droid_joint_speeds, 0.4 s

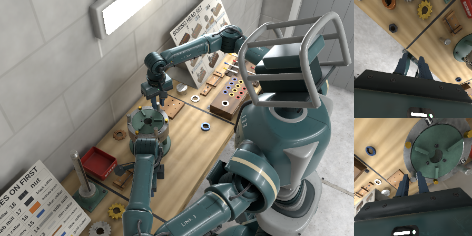R joints 89 20 -89 82 -91 91 88, 506 -60 175, 0 0 -100, 43 90 0, 22. L joints 118 73 -115 136 -83 86 92, 313 270 199, 0 0 -100, 52 -85 0, 30. Torso joints 389. Base. Camera -70 725 1219, 35 -55 -76, -85 -53 0

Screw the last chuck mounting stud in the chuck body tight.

[0.00, 0.01, 0.00, 0.01, -0.01, 0.00, -2.22, 0.80, 0.00, 0.00, 0.00, 0.00, 0.00, 0.00, 0.00, 0.73, 0.000, 0.000, 0.000, 0.000]
